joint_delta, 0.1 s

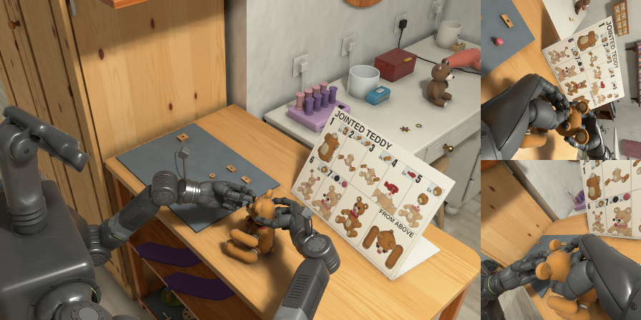R joints 67 28 -56 71 128 -54 10, 548 16 149, -50 82 -27, 85 52 0, 34, tips 14 19 123, 13 91 123, 6 45 63, -10 43 56, -22 41 51. L joints 25 11 -17 123 17 -62 119, 538 74 156, 54 -84 2, -74 -46 49, 0, tips 16 -39 124, 24 -54 125, 6 -53 125, -10 -41 64, -21 -39 58. Torso joints 213. Base. Camera 27 -764 1028, 40 69 -61, 86 -51 -1

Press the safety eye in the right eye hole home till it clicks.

R500494497503500498500485t503538486i508443485m500499501r500500500l500500500 L506492492492494499501500t500495499i499502499m500503499r500500500l500500500 B500500500
